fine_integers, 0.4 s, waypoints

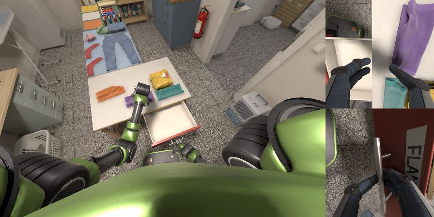R 249 -158 718, 69 16 -71, 69 15 71, 0, tips 0 -2 142, 12 1 144, -12 1 144. L 554 58 941, -3 0 -100, 99 17 -3, 41, tips 0 29 145, 12 -28 147, -12 -28 147. Base. Head -9 63. Camera 95 -11 1683, 45 -7 -89, -15 -99 0
24903,-15811,71756,15862,19760,8237,0,0,-176,14216,1152,123,14355,-1151,99,14408,55357,5827,94094,-20092,-23790,305,4068,0,2937,14530,1152,-2847,14670,-1152,-2834,14658,0,0,0,-1518,10997

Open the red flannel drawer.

24662,-15819,72134,15870,19752,8232,0,0,-947,14275,1152,876,14541,-1152,957,14571,55336,5834,94124,-20101,-23801,311,4064,0,2944,14525,1152,-2865,14638,-1151,-2840,14624,11,-2,-2,-1524,10997
